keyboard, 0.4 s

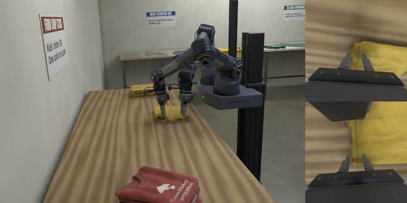R 150 541 1639, -10 99 -1, -10 0 99, 38. L 36 535 1627, 10 99 1, -11 0 99, 38. Base. Camera 588, -1 27 96, 100 5 0

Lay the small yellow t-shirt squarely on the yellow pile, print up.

R> a1 r37 w11 L> a2 r34 w11
